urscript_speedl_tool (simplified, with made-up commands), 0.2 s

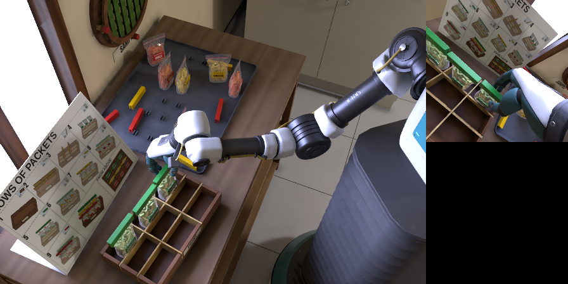R -132 1100 681, 8 99 -10, -94 11 31, 31, tips 15 24 124, 24 70 126, 6 70 125, -10 40 66, -21 39 59. Base. Camera 2044, 0 82 58, 100 0 0

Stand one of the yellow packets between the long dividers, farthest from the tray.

speedl(in_tool([0.000, -0.001, -0.034, 0.00, 0.00, 0.00]), a=5)
rq_move(173)
set_thumb([0.000, 0.000, 0.000])
set_index([0.000, 0.000, 0.000])
set_middle([0.000, 0.000, 0.000])
set_ring([0.000, 0.000, 0.000])
set_little([0.000, 0.000, 0.000])
set_base([0.000, 0.000, 0.00])
